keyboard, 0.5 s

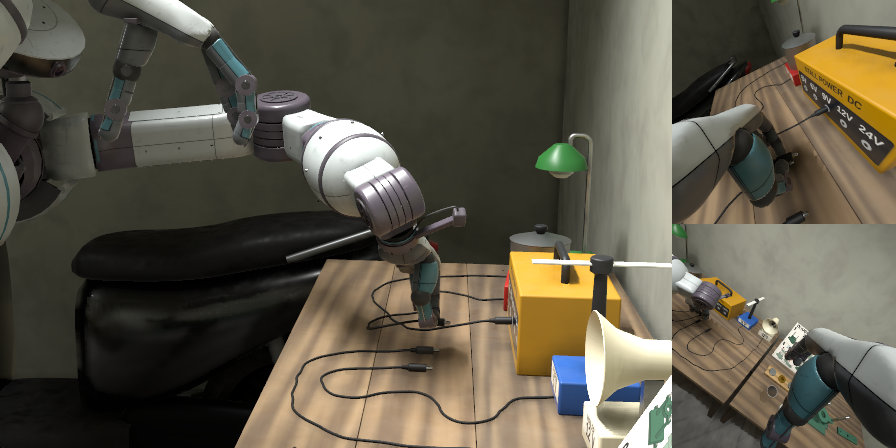R -172 130 1058, 0 100 0, 100 0 1, 119, tips 21 -14 152, 30 130 154, 6 130 155. L 154 508 1505, 16 98 -11, -16 -8 -98, 0, tips 24 -44 132, 27 -70 135, 9 -56 78. Base. Camera 558, 0 22 98, 100 0 0

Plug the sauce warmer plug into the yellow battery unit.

L> d8 f2 s31 q2
